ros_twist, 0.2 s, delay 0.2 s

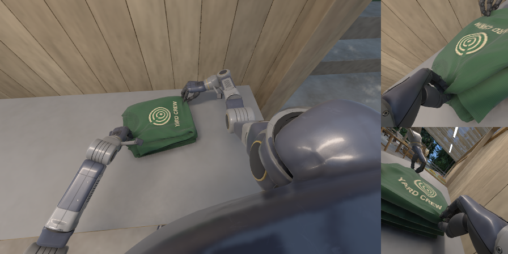R 598 -270 84, 20 47 -86, 32 80 51, 2, tips 16 35 124, 22 52 126, 1 51 126, -13 48 122, -28 49 109. L 493 78 76, 9 -3 -100, -96 27 -10, 4, tips 16 -38 125, 21 -59 126, 4 -56 126, -13 -49 122, -27 -50 109. Base. Head -28 58. Camera 93 -33 688, 47 -25 -85, -47 -88 0

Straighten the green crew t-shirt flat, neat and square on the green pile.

right_twist: {linear: {x: 0.000, y: 0.000, z: 0.000}, angular: {x: 0.00, y: 0.00, z: 0.00}}
right_gripper: {position: 0.000}
right_thumb: {thumb_x: 0.000, thumb_y: 0.000, thumb_z: 0.000}
right_index: {index_x: 0.000, index_y: 0.000, index_z: 0.000}
right_middle: {middle_x: 0.000, middle_y: 0.000, middle_z: 0.000}
right_ring: {ring_x: 0.000, ring_y: 0.000, ring_z: 0.000}
right_little: {little_x: 0.000, little_y: 0.000, little_z: 0.000}
left_twist: {linear: {x: 0.000, y: 0.000, z: 0.000}, angular: {x: 0.00, y: 0.00, z: 0.00}}
left_gripper: {position: 0.000}
left_thumb: {thumb_x: -0.005, thumb_y: -0.001, thumb_z: 0.007}
left_index: {index_x: 0.000, index_y: 0.000, index_z: 0.000}
left_middle: {middle_x: 0.000, middle_y: 0.000, middle_z: 0.000}
left_ring: {ring_x: 0.000, ring_y: 0.000, ring_z: 0.000}
left_little: {little_x: 0.000, little_y: 0.000, little_z: 0.000}
cmd_vel: {linear: {x: 0.000, y: 0.000}, angular: {z: 0.00}}
head: {pan: 0.00, tilt: 0.00}
